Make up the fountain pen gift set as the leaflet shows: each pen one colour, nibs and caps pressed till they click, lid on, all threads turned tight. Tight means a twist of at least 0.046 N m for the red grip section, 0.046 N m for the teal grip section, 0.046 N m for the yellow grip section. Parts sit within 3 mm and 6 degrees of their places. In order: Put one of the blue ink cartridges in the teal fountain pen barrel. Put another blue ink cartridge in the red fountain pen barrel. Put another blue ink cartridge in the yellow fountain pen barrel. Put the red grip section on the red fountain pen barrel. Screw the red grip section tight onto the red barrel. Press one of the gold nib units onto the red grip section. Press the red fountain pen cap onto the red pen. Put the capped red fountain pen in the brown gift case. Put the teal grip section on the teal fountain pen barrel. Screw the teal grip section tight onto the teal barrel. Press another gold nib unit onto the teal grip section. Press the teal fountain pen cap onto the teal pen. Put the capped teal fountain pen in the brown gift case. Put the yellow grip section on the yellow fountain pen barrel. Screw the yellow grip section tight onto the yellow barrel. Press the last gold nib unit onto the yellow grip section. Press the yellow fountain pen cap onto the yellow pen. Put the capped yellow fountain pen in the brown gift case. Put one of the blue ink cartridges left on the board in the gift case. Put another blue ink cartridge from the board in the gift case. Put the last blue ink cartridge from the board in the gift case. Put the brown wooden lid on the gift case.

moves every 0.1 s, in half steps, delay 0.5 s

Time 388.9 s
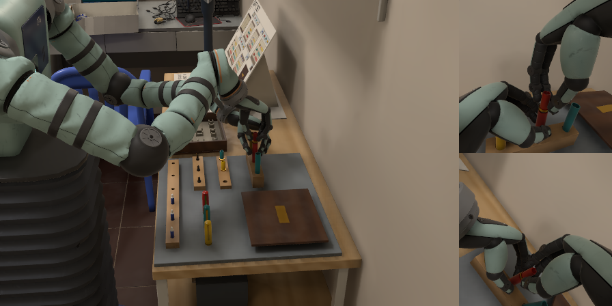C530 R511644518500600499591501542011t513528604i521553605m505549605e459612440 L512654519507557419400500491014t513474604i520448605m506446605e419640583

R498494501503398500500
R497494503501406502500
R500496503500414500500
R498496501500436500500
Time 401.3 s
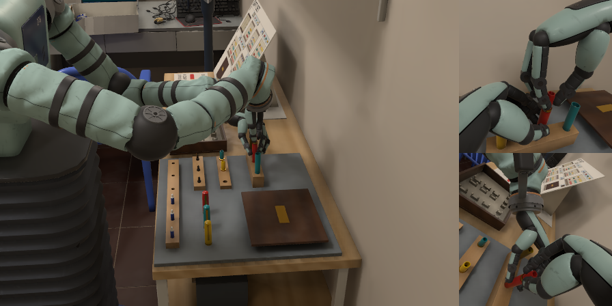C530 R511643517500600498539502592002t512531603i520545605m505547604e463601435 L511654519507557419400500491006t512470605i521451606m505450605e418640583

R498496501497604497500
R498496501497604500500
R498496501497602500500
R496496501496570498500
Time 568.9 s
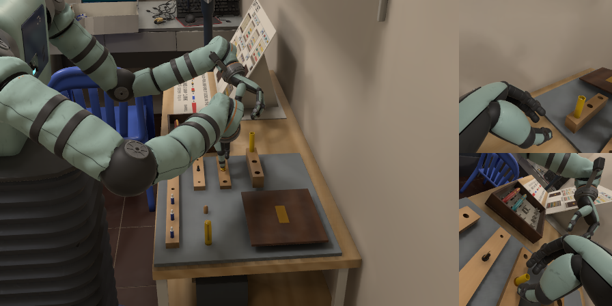C530 R493659516501600509509491599021t513521604i520555606m506554606e455611426 L508647556487571430402499517017t512476605i520446606m506446605e421638584

Rt500505500
Rt500505500
Rt500503499i499497499m500496499
Rt500506498i499494498m499494498
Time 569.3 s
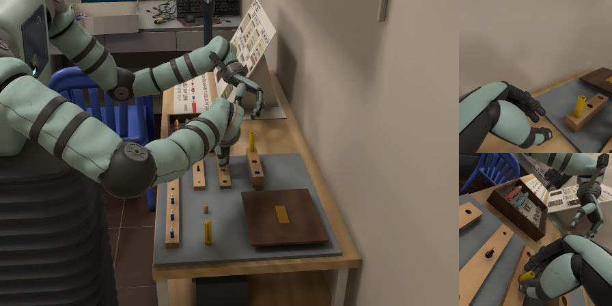C530 R493660516501600509509491599010t513526604i520548606m506548606e455612427 L508647556487571430401499517017t512476605i520446606m506446605e421638584

hold
hold
R497474500t501506498m500497499 Lt500504500i500496500m500495500
R498446501i499497499 Lt500509500i500491500m500490500
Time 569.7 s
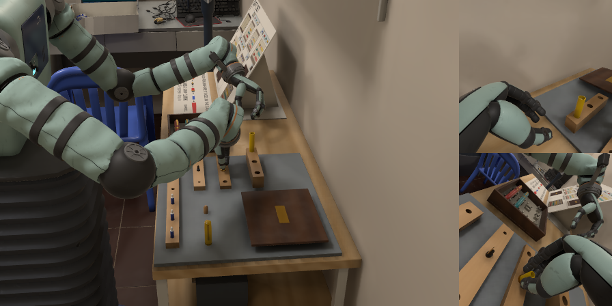C530 R493660516501600509509491599005t513530605i520547606m506547606e455612427 L508647556487571430401499517017t512476605i520446606m506446605e421638584

R503424503t501505498m500498499
R511412509 L497494497499498498500
R533424530 L498488486494490500500e492506499
R553446549t501507498i499496499m500497498 L499482472487480500500e482512500
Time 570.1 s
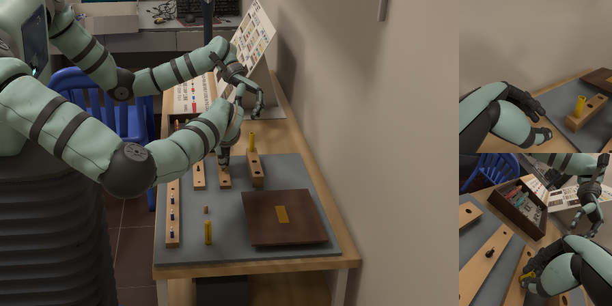C530 R493660516501600509509491599002t513530604i520544605m505544605e456611426 L508647556487571430401499517017t512476605i520446606m506446605e421638584

R556468553t501509498m500496498 L498488464482474500500e474518494
R549484545500500500500i499495499 L499494462482474500500e471520488
R539498533i499495498 L498500464486478499500e474518491
R527506522t500506498i499496498m500497499 L498504473489482499500e479512497
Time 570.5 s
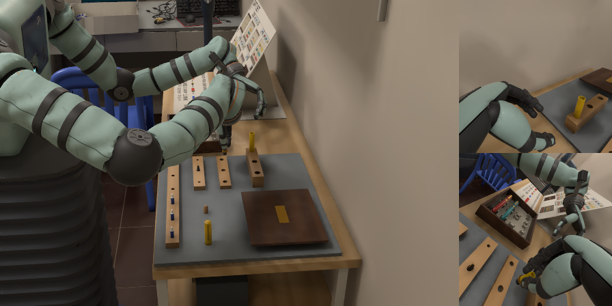C530 R496643518501600509509491599003t513529604i520544605m505545605e461602429 L508646555489570429401500515034t512484605i520437606m506436606e420638584

R512504511t500504499i499497499m500498499 L497502484e489506499
R503500503t500503499i499498499 L498498494497498500500e499500498
Rt501503499m500499499 Le502500499
Rt501502499i500498499
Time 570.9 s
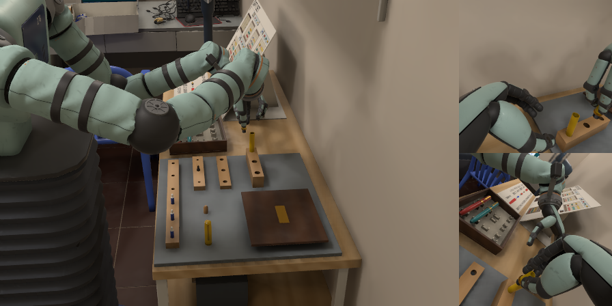C530 R508638528500600509508491599002t513530604i520544606m505544605e465598444 L509645547502561421400500497035t512485605i520437606m506436606e414643582

R497498500500496500500i500499500m500499500 L499500496t500495500i500505500m500503500
R497500500498476501500t500503499i500498500 L500510479t500493500i500507500m500506500e500498500
R500504500496460501500t501507498i499497499m500497499 L502522462e501498502
R498506501498472501500t501508498i499496498 L503526458t500494500i500507500m500506500e501498502
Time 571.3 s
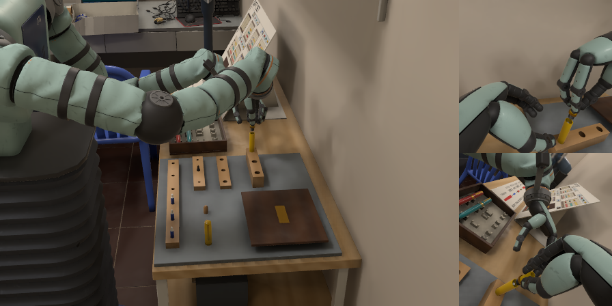C530 R511639531500600509508491599003t512529604i520544606m506545605e465598447 L509645545507558419400500491035t512485605i520437606m506436606e412643582

R497506500498490501500t501506499i499497499 L503526458t500495500i500507500m500506500e504498502
R496504498t500504499 L501520465t500495500i500507500m500506500e505496506
R497502497m499498499 L501514473t500494500i500507500m500506500e506494510
R497502497t500503499i499498499 L500504484t500494499i500507499m500506499e505494506
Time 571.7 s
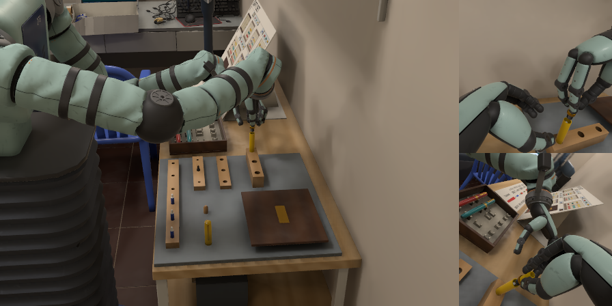C530 R511640531499600508496492600004t513529604i520545606m506545606e465597452 L509647541507557418400500491027t512480605i520442606m506440606e412643582

R496502498502500499500t501502499 Lt500494499i500502499m500506499e503498503
R497502500 L497498500t500500499m500506500
R499502498500508500500t501502500m500499500 Lt501497499i499504499m499501500
R500502497499544498500t501505499i500497499m500498499 Lt501493498i498507498m499502498
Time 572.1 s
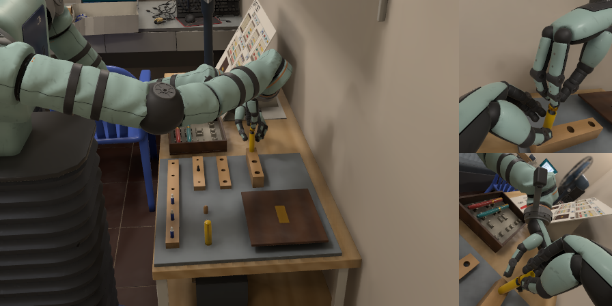C530 R511642531497600507488493599003t513529604i520544606m506545606e465598455 L510653533507557419400500491014t512474605i520449606m506447606e413643583

R499502496499582498500t501509498i499496499m500497499 Lt501489497i498508498m499503497
R495502497500598500500t501508498 Lm500504497
R494502500502600499500t501505499 Lt500491497m500504498
R496502501502600499500t501503499i499497499m500498499
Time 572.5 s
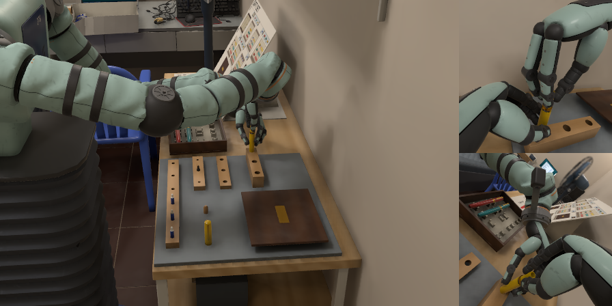C530 R511642531498600507488492599003t513529604i520544605m505544605e465599454 L510654532507557418400500491009t512472605i521451606m506451606e413643584

R497500503502602499500t501502499
R500500503500602497500m500499499 Lt501492498
R500500503500602497500t501502499i500498499
R498500501500602497500t501502500
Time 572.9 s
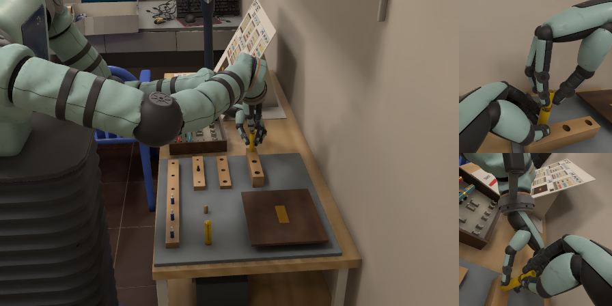C530 R511643530502600506547494588002t513531604i520544606m505545606e465597442 L510654532507558419400500491007t512471604i520452606m505450605e413643584

R500500500497602497500t501505499
R500498500497604497500t502509498i499497499m500497499
R497498500499596498500t502510497
R494500500497558497500t502508498i499498499
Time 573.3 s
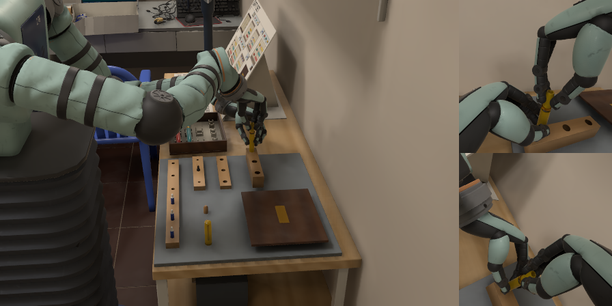C530 R511643531506600503595494530003t512529604i520544606m505544605e465600452 L510654532507557419400500491007t512471604i520452606m506450605e413643584

R496500498497520497500t502505498m500498499
Rt502504499i499498499
Rt502503500m500499500
R497498497500498500500t501503500i500499500 Lt500494498i499506498m500503499
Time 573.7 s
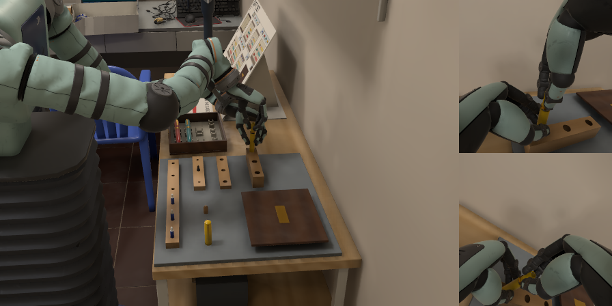C530 R511643531506600499589494454002t512529604i520543605m505544605e459602475 L510654532507557418400500491007t512470604i520451606m506450605e413643584

R496498498504494507500t500501500 Lt500498500i500502500m500501500
R497498497505482515500t500500499i500501500m500501500 Lt500501500i500499500m500499500
R499500496502446511500t500499500 Lt500501500i500498500m500499500
R499500496501408504500t500498500i500502500m500502500 Lt500502500i499498500m500498500
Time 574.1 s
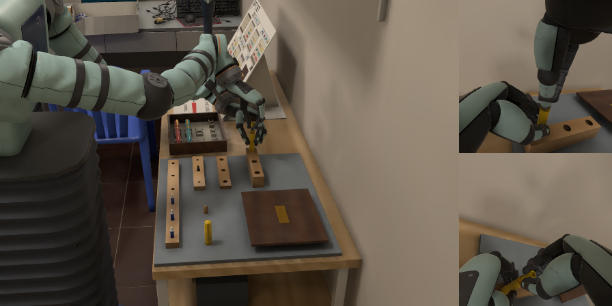C530 R511643531507600497580493440002t512529604i520543605m506544605e458602478 L510654532507557418400500491007t512470604i520452606m506450605e413643584

R496500495501390502500t500497500i500503500m500503500e528496394 Lt500502500i499497500m500497500
R496498495501386502500t500495500i501507500m500508500 Lt500504500i500495500m500495500
R497496497501386502500i500508500m500508500 Li500495499m500497500
R497496497501386502500t500498500m500506500 Li500497499
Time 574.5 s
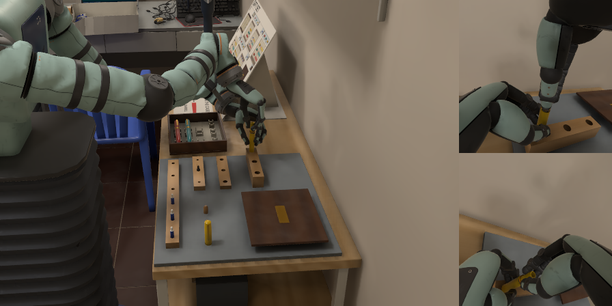C530 R511643531500600499587499451004t512528604i520544605m506545606e460603472 L510654532507557418400500491009t512472605i521451607m506449605e413643584

R497496497501386502500t500501500 Li500499499
R500496497501388502500t500502500
R502496499501388502500
R500496500503390503500
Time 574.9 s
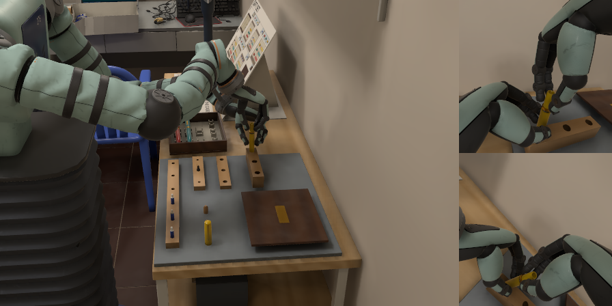C530 R511644531500600499595501530012t512524605i521549605m506550605e464601451 L510654532507557419400500491016t512475605i520447606m506446605e413643584

R498496501504400502500
R498496501503412500500
R498496501500428500500
R494496500500462500500
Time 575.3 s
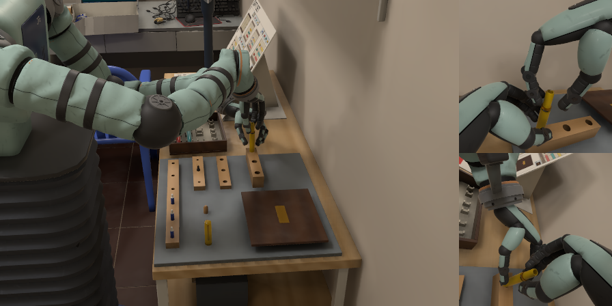C530 R511644530500600498539502592017t512524605i520554605m506554605e465600448 L510654532507558419400500491018t512476605i520445605m506445605e413643584

R493496498499490498500
hold
hold
hold
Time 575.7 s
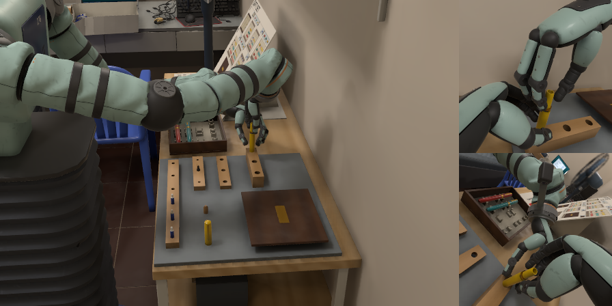C530 R512643531500600500467500595017t512525605i520554605m506554605e464594468 L510654532507558419400500491018t512476605i520445605m506445605e413643584

hold
R495496497
hold
hold
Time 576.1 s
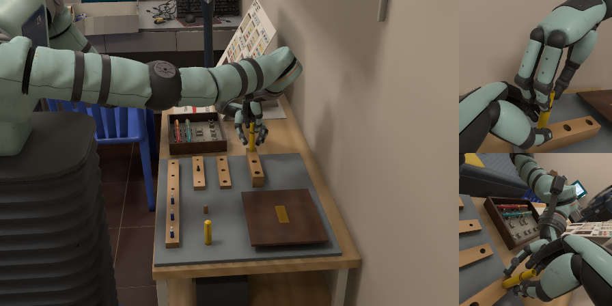C530 R511643531501600500458500591017t512525605i520554605m506554605e464593470 L510654532507557418400500491018t512476605i520445605m506445605e413643584

Rt500502500i500499500m500499500 Lt500498500i500501500m500501500
R496496498500504500500t500506500i500495500m500495500 Lt500494500i500505500m500505500
R494496500500506500500
R496496498500514500500t500505500i500495500m500495500 Lt500494500i500505500m500505500
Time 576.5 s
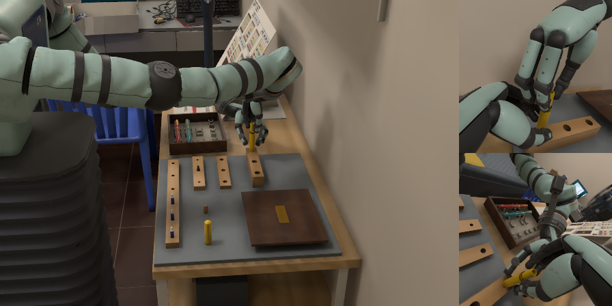C530 R511643531501600500458500591017t512525605i520554605m506554605e464593469 L510654532507557418400500491018t512476605i520445605m506445605e413643584

R499496496500550500500t500503499i499498499m500498499 Lt500495500i500505500m500505500
R496498495500586500500t500501500i499498500m500499500 Lt500499500i500502500m500501500
R493498495502602499500t500503499m500498499 Lt501495498i499502499m499502499
R495498497502608499500t501507498i499496499m500496499 Lt501490496i499504498m499504497
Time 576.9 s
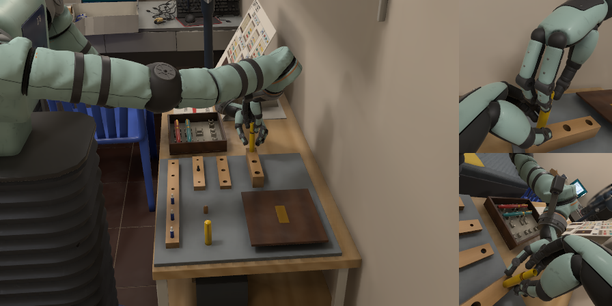C530 R511643531501600500460500592011t512528605i521551605m506551605e464594468 L510654532507557418400500491013t512473605i520447605m506447605e413643584

R494498500503610500500t502511496i499495498m499495498 Lt501488495i499505497m499505497
R497498503503612500500m499495498 Lt501489496i499505498
R497498503502612499500m499495498 Li499506498m500505498
R498496501500612497500i499495498
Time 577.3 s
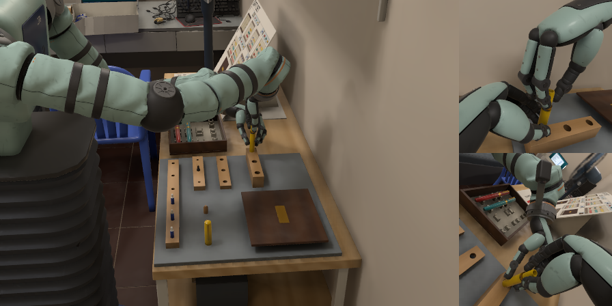C530 R511643530500600498505502600006t512530605i520548605m506549605e465599450 L510654532507557418400500491009t512472605i521450606m506450606e413643584

R498496501499614498500
R498496501499614498500
R498496501499614498500
R497494500497610500500
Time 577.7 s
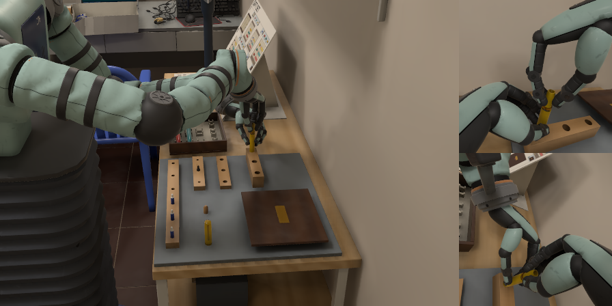C530 R510644530499600499579501562002t512533604i520547605m505548605e465598448 L510654532507558419400500491007t512469604i520450605m505450605e413643584

R496496498496574498500
R495496497496528498500
hold
R496496495
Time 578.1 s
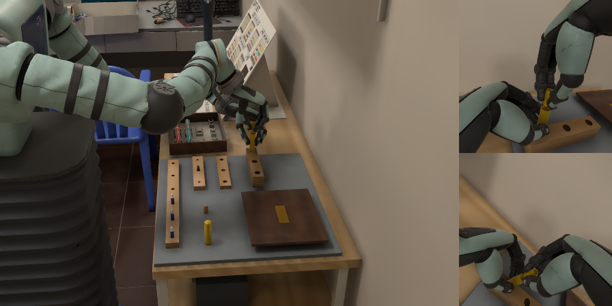C530 R511644531499600501598501480002t512533604i520547605m505547605e463600467 L510654532507557419400500491007t512469604i520450605m506450605e413643584

Rt502507498i499496499 Lt501492497i499506498
R497496500500496500500t501503499i500498499m500498499 Lt500497499i499502499m500502499
R497496500500486500500t500499500i500501500m500501500 Lt500501500i500499500m500499500
R497496497500452500500t500499500 Lt500501500
